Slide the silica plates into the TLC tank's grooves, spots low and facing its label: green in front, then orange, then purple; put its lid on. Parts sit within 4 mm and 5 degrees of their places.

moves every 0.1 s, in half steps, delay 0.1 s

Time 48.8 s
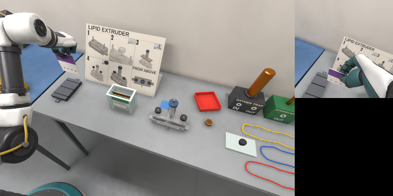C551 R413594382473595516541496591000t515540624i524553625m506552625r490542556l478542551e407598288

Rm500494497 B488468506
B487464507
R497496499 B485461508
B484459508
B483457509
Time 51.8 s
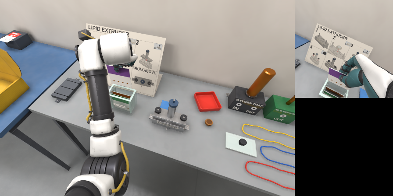C551 R469600366472595516530493595000t515540624i524553625m507552625r490542556l478542551e473601269

R501530496
R495522497
R493516498503498501500
R496516499
R501518497501500504500
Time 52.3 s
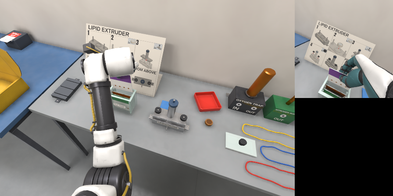C551 R469606366471594518529491595000t515540624i524553625m507552625r490542556l478542551e473604264

R503520497502500506500
R506528494503500508500
R506538494503500508500
R505546496
R499552498
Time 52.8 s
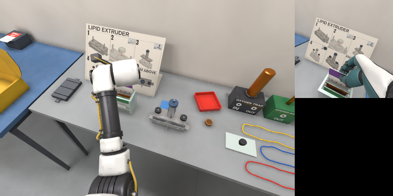C551 R470615365466592519530492595000t515540624i524553625m507552625r490542556l478542551e477606259

R497546499503500501500
R497536497
R499516496
hold
hold
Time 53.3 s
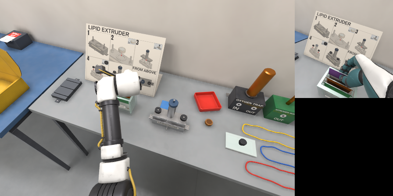C551 R470624365465592520530491595000t515540624i524553625m507552625r490542556l478542551e476608256

hold
Rt500508498i499497499m499496498
R497494499t500503499i500499499m500499499
Rt500499500i500501500m500501500
Rt500497500i500503500m500503500
Rt500495500i500505500m500505500
Rt500492500i500508500m500509500r500500503l500500503
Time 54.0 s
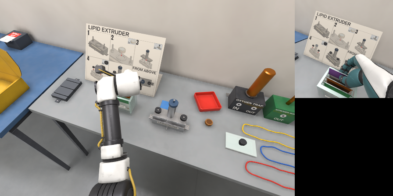C551 R470623365465592520530491595002t515537624i524555625m507554625r490542556l478542551e476608256

Rt500495500i500506500r500499504l500499503
Rr500500505l501498506
Rr500499504l500499503
R499494498r500500503l500500503
R499490496r500500502l500500502
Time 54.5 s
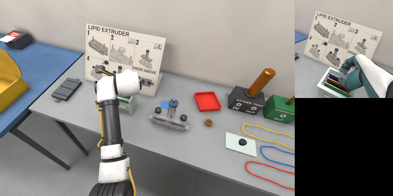C551 R470623365465592520530491595016t515532624i524562625m507563625r490541562l478540556e476608256

R496482495r500500502
R496478495r500500502
R496476495l500500501
R497476492r500499501
R497480492r500499501
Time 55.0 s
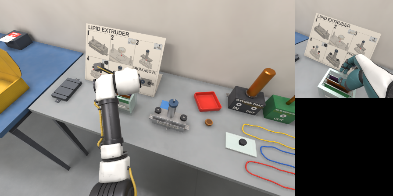C551 R470619365465592520530491595016t515531624i524562625m507563625r490541565l478540559e477607257

R496486495l501499501
R497492497
hold
hold
R523494499502500493500t500488500i500512500m500511500
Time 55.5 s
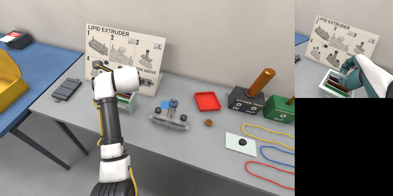C551 R470617364465592520530491595016t515531624i524562625m507563625r490540566l479539560e477607257

R551492500504500486500
R580490500506500481500
R597490501509498476500
R607488498510498473500
R609488497510500473500
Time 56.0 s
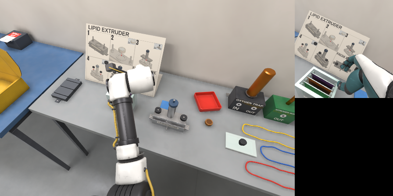C551 R490616365481595525526481595039t515520624i524574625m507574625r490540566l479539560e491603254

R608490495510500473500
R607490493509500476500
R610494488509498476500
R609498484507500477500
R607504474505500477500
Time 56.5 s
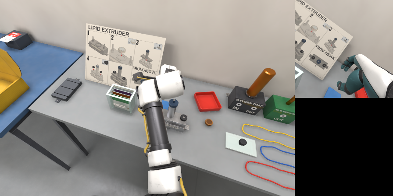C551 R520615364501595532520469593039t515520624i524574625m507574625r490540566l479539560e508593247

R605508468503500478500
R603512461501500478500
R600518458499502479500
R598524452497502478500
R595530451495504479500
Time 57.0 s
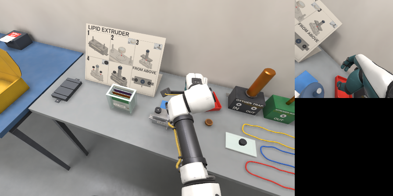C551 R547620355519593532514465593039t515520624i524574625m507574625r490540566l479539560e521582237

R591534446490506478500
R588536443489506479500
R584534442485508480500
R583534438482510479500
R579532435478514478500
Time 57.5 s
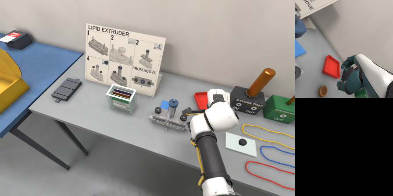C551 R571629341537591521514473595039t515520624i524574625m507574625r490540566l479539560e525578232

R579530429476516479500
R576526426474518479500
R572522425472518480500
R568518426471518482500
R560516433473518484500
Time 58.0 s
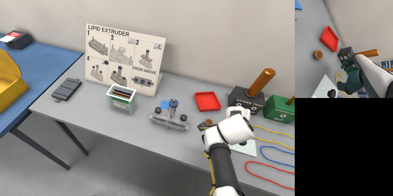C551 R592636322553584494525491596039t515520624i524574625m507574625r490540566l479539560e525577231

R542512450479514488500
R523508469485510492500
R509502484492506494500
R500498494497502497500
hold
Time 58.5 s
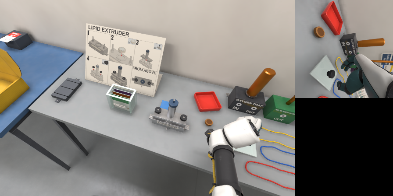C551 R599639314558579480532500595039t515520624i524574625m507574625r490540566l479539560e523580233

hold
hold
R495512497
R493528498
R491538499
R493532498
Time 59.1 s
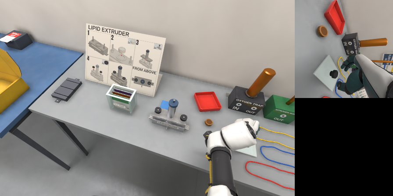C551 R598644314558579480532500595039t515520624i524574625m507574625r490540566l479539560e520584235

R495526497
R497520497
R497510499
R497500499
hold
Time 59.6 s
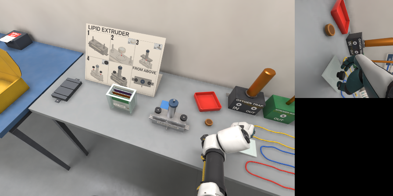C551 R598649313558579480532500595039t515520624i524574625m507574625r490540566l479539560e517587238

hold
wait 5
Rt500512500i500489500m500488500
hold
Rt500511500i499488500m499489500
Rt501503499i499500500m499500499
